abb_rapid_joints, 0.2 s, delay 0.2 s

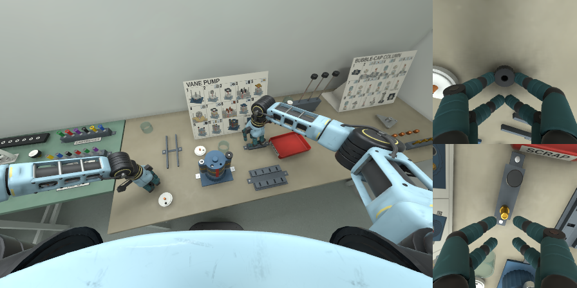R joints 65 33 -83 76 -109 78 17, 527 -173 854, 0 0 -100, -89 -45 0, 22, tips 18 -19 131, 19 19 131, -19 19 131, -19 -20 131. L joints 76 74 -122 119 -121 46 99, 339 288 800, 9 -10 -99, 75 67 0, 23, tips 18 19 130, 19 -20 131, -19 -8 127, -19 8 127. Torso joints 761. Base. Head 0 57. Camera 124 1 1448, 54 0 -84, 0 -100 0
T_ROB_R: MoveAbsJ [64.6,32.7,-83.1,76.0,-109.1,78.0,17.1], vmax, fine, tool0;
T_ROB_R: g_MoveTo 22.4;
T_ROB_R: Set_thumb [18.3,-19.2,131.3];
T_ROB_R: Set_index [18.6,19.3,131.1];
T_ROB_R: Set_middle [-18.6,19.3,130.7];
T_ROB_R: Set_ring [-18.6,-19.6,131.0];
T_ROB_L: MoveAbsJ [76.2,73.8,-122.3,118.5,-121.4,45.5,98.8], vmax, fine, tool0;
T_ROB_L: g_MoveTo 23.4;
T_ROB_L: Set_thumb [18.4,19.3,130.3];
T_ROB_L: Set_index [18.6,-20.4,130.9];
T_ROB_L: Set_middle [-18.6,-7.6,127.0];
T_ROB_L: Set_ring [-18.6,7.8,127.0];
Set_torso [761.4];
Set_base [0.0,0.0,0.0];
Set_head [-0.1,57.0];

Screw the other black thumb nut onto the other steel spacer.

T_ROB_R: Set_thumb [18.4,-19.4,131.5];
T_ROB_R: Set_index [18.6,19.2,131.2];
T_ROB_R: Set_middle [-18.6,19.6,130.9];
T_ROB_R: Set_ring [-18.6,-19.9,131.1];
T_ROB_L: MoveAbsJ [80.2,75.4,-118.3,126.1,-119.1,54.1,105.3], vmax, fine, tool0;
T_ROB_L: g_MoveTo 8.4;
T_ROB_L: Set_thumb [18.4,2.6,124.6];
T_ROB_L: Set_index [18.6,5.1,120.0];
T_ROB_L: Set_middle [-18.6,4.5,120.7];
T_ROB_L: Set_ring [-18.6,-4.4,120.7];
Set_base [-0.1,-0.2,0.0];
Set_head [-0.2,57.1];
